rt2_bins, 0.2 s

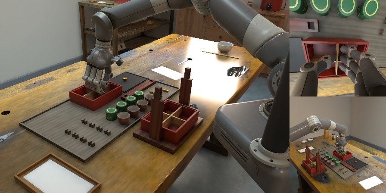R 620 435 68, -3 13 -99, -63 77 12, 12, tips 0 -19 176, 30 16 179, 0 16 178, -30 16 178. Base. Camera -400 562 567, 84 -27 -47, -29 -96 4

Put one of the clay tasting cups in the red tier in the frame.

0 114 124 145 126 128 113 235 128 128 128 128 128 128 128 128 128 128 128 128 128 128 128
